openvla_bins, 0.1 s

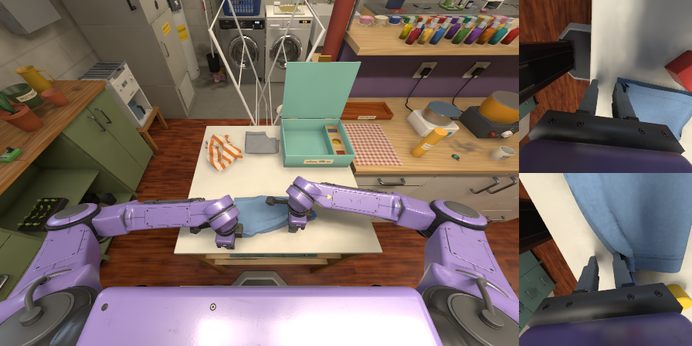R 119 190 629, 0 65 76, 7 -76 65, 28. L -97 236 598, 0 66 75, 7 -75 65, 28. Base. Head 0 55. Camera 651, 0 -57 -82

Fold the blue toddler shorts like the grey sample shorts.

128 128 128 128 128 128 76 128 128 128 128 128 128 76 128 128 128 128 128
